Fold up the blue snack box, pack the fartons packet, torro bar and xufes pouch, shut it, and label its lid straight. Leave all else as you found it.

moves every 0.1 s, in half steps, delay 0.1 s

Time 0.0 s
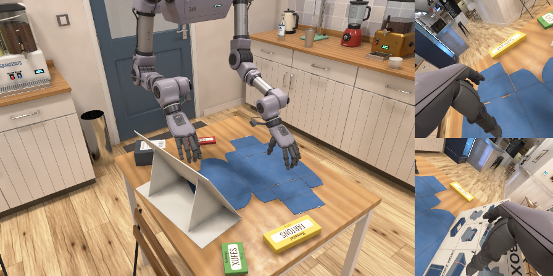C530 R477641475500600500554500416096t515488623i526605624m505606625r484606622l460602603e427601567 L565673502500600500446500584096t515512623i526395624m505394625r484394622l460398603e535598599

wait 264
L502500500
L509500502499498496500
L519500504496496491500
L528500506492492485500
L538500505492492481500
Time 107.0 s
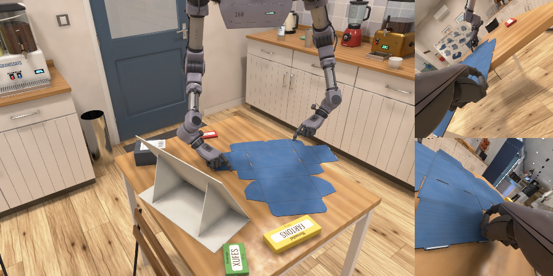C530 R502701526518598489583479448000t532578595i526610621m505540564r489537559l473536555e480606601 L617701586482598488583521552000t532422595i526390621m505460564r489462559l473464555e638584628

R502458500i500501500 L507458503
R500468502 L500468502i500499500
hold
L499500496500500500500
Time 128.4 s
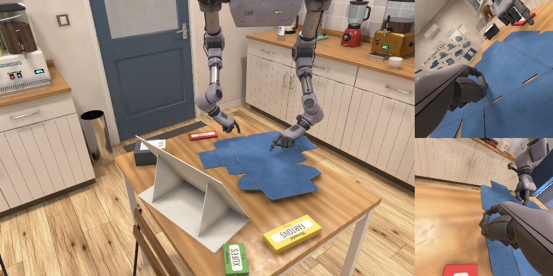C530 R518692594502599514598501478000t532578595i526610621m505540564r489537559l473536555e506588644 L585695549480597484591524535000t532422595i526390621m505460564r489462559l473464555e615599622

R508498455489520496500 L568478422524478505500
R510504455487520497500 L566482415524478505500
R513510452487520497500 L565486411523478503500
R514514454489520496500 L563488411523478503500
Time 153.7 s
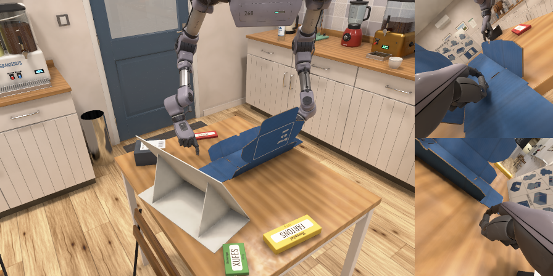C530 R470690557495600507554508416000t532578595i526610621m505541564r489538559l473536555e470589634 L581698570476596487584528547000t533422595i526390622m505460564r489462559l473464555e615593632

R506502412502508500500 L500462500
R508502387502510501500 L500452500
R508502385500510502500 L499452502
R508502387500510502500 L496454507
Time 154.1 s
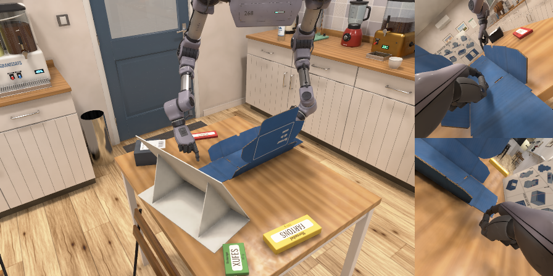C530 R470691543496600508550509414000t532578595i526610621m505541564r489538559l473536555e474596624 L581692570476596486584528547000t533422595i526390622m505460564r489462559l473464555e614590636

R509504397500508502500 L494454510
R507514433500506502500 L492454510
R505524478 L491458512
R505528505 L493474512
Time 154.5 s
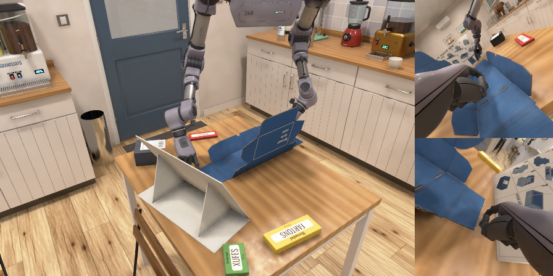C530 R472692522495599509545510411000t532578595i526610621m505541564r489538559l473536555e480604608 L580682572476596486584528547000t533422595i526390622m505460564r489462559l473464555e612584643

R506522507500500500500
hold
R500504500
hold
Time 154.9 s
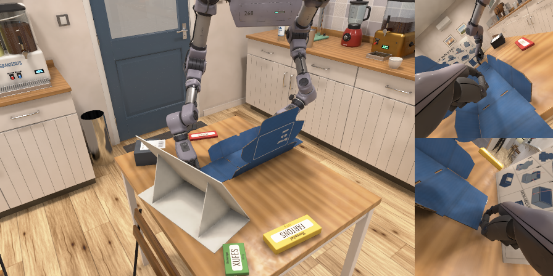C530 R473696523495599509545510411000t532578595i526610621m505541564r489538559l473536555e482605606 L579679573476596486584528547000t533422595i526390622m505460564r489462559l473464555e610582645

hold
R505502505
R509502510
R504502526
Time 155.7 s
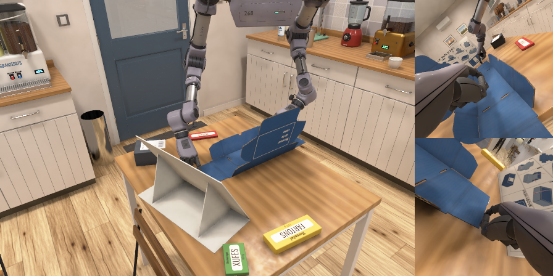C530 R473696530495599509545510411000t532578595i527611621m505541564r489538559l473536555e481603612 L579679573476596487584528547000t533422595i526390622m505460564r489462559l473464555e610582645

R495502550i500498501
R495502550
R497502550
R498502552i500497501
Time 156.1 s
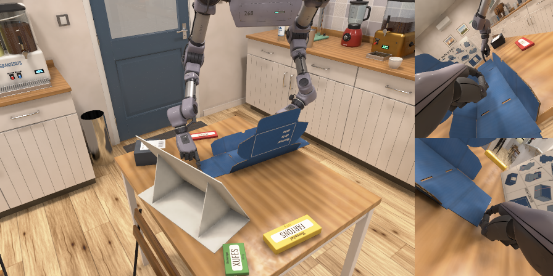C530 R472696540495599509545510411000t532578595i527611621m505541564r489538559l473536555e479600620 L579679573476596487584528547000t533422595i526390622m505460564r489462559l473464555e610582645

R500502551
R500502551
R500502553
R502502553i500497501
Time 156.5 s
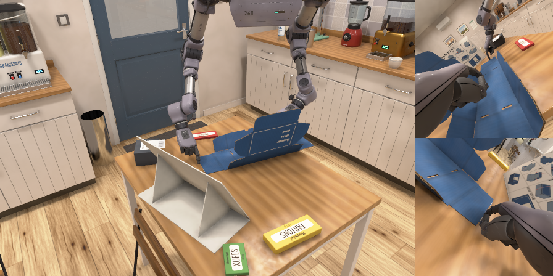C530 R472696550495599509545510411000t532578595i527611621m505541564r489538559l473536555e477595628 L579679573476596487584528547000t533422595i526390622m505460564r489462559l473464555e610582645

R504498551
R497476531
R492456510
R491464496i500501500
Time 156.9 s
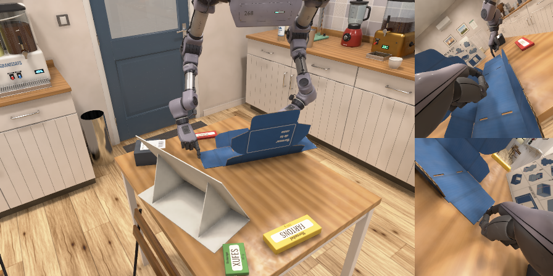C530 R472695560495599509545510411000t532578595i526608622m505541564r489538559l473536555e476591635 L579679573476596487584528547000t533422595i526390622m505460564r489462559l473464555e610582645

R496486499
Ri500502499
R500500500
hold
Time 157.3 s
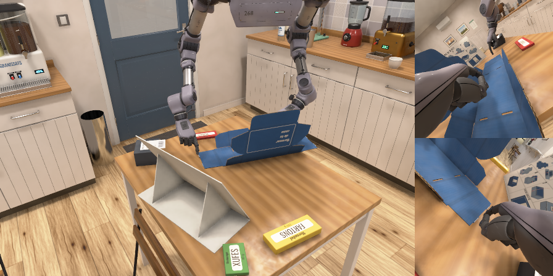C530 R471690560495599509545511411000t532578595i526610622m505541564r489538559l473536555e473588637 L579679573476596487584528547000t533422595i526390622m505460564r489462559l473464555e610582645

hold
R502500500
R501500498
hold
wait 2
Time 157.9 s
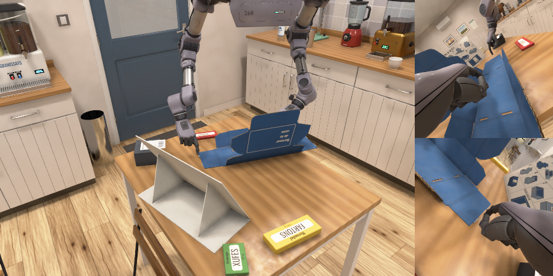C530 R471690559495599509545511411000t532578595i526610621m505541564r489538559l473536555e474589637 L579679573476596487584528547000t533422595i526390622m505460564r489462559l473464555e610582645

R499504506497486495500 L508540490
R499506513496472491500 L516580482
R495504514495464489500 L517602484
R497504513495464487500 L513598495
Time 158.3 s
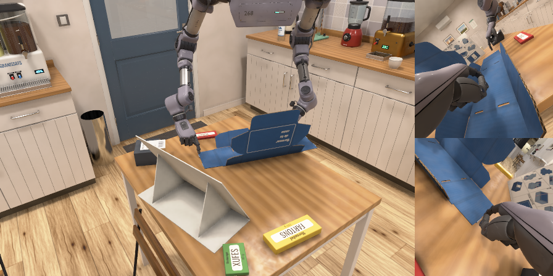C530 R471691561498600507556507417000t532578595i526610621m505541564r489538559l473536555e470588636 L581689571476596486584528547000t533422595i526390622m505460564r489462559l473464555e613587640

R499504515495462487500 L509572502
R501504512495464487500 L504540501
R502506510495464487500 L502524501
R500506510495464487500 L500524502i500502500
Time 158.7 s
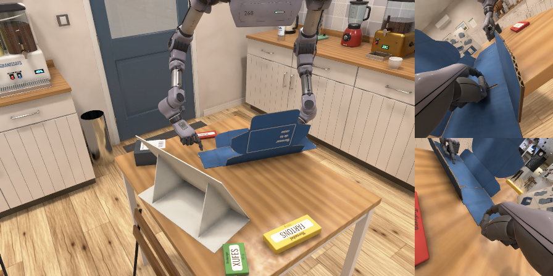C530 R471692563505600504575498434000t532578595i526610621m505541564r489538559l473536555e462586631 L583702571475596486584528547000t533422595i527387621m505460564r489462559l473464555e617594629

R502506508495464487500 L498520500
R502506508495464487500 Li499508503
R506506507495464487500 Li499510504
R508506506495464487500 Li499511505
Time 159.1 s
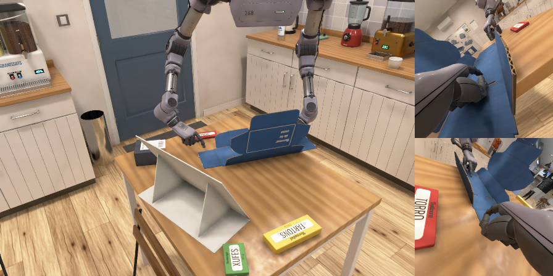C530 R473693565513599502589489456000t532578595i526610621m505541564r489538559l473536555e459588625 L583704571473595486583530547000t533421594i527382618m505460564r489462559l473464555e618596627

R510508506495464487500 Li499512505
R510508506495464487500 Li499513505
R512508505497464488500 Li499514505
R514508505497464488500 Li498515506
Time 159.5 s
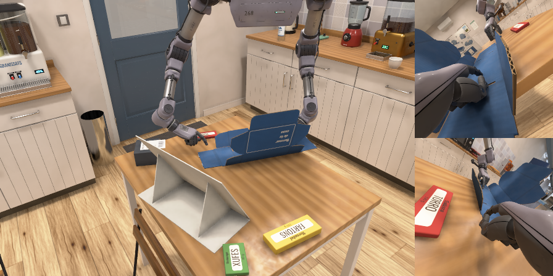C530 R475695567522597502596479481000t532578595i526610621m505541564r489538559l473536555e460593618 L583704571473595486583531547000t533422594i527383618m505460564r489462559l473464555e618596627

R517510504495464489500 Lt500501501i498515506
R519510504495464489500 Lt500501501i498516506
R521508501495464489500
R523508503495466489500 Li498515505
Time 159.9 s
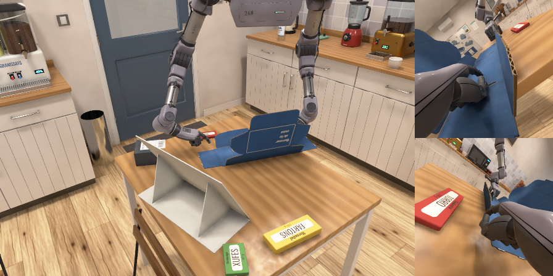C530 R480697568529595505595470507000t532578595i526610621m505541564r489538559l473536555e465598609 L583704571472595485583531547000t533422594i527384619m505460564r489462559l473464555e618596627

R544510512498474492500
R559512523499486496500 Li498516506
R546508520
R516502508500498500500 Li498517506
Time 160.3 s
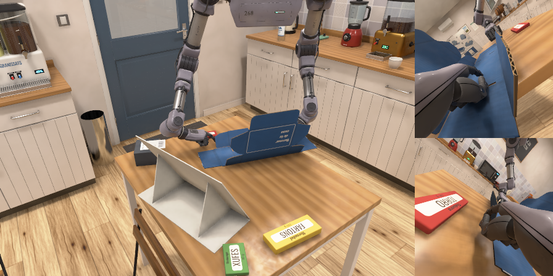C530 R490699571534594508591466522000t532578595i526610621m505541564r489538559l473536555e472602606 L583704571472595485583531546000t533422595i527385619m505460564r489462559l473464555e618596627

Li498519506
Li498520506
Li498520506
R499502496 Lt500499500i498520506
R499504494 Li498521506
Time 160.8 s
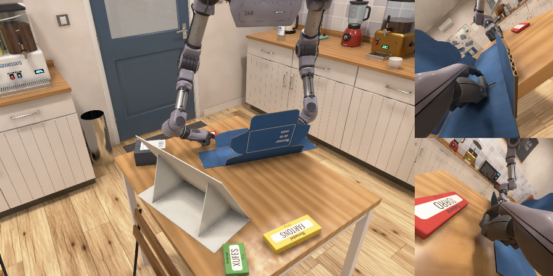C530 R490699571533594508591466523000t532578595i526610621m505541564r489538559l473536555e474602607 L582703570472595485583532546000t533423595i527386619m505460564r489462559l473464555e618596627

R498504492
R500506492 Li498522507
R507508476
R517508457 Li498523507
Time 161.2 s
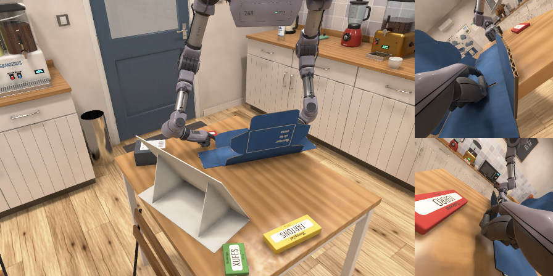C530 R490700570533594508591466523000t532578595i526610621m505541564r489538559l473536555e474603604 L582703570472595485583532546000t533422595i527387620m505460564r489462559l473464555e618596627

R526494436 Li498524506
R537480432
R556474442 Li498524506
R575480460 Li498524506
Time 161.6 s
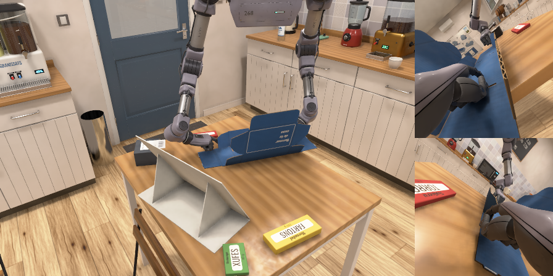C530 R495699559533594508591466523000t532578595i526610621m505541564r489538559l473536555e478605597 L582703570471595485582532546000t533422595i527388621m505460564r489462559l473464555e618596627

R588490490i500501500
R585500519 Li498524506
R573510549 Li498525506
R554516561
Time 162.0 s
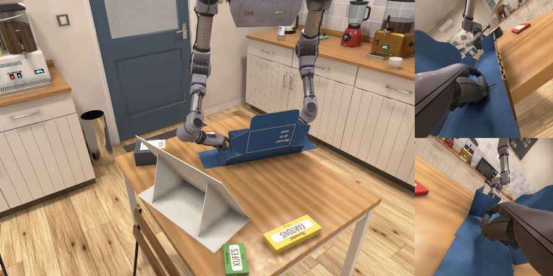C530 R511696555533594508591466523000t532578595i526609622m505541564r489538559l473536555e489607600 L582703570471595485582532546000t533422595i527388621m505460564r489462559l473464555e618596627

R529512546i500502499
R511506520 Li497526506
hold
Ri500501500
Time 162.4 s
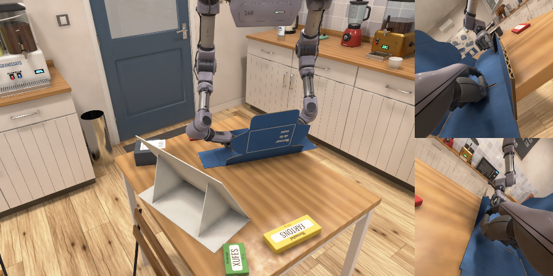C530 R519699564533594508591466523000t532578595i526610621m505541564r489538559l473536555e494606607 L582703570471595485582532546000t533422595i527388621m505460564r489462559l473464555e618596627

Li497526506
R497498497 Li497527506
R488492476
R475486456
R459486450
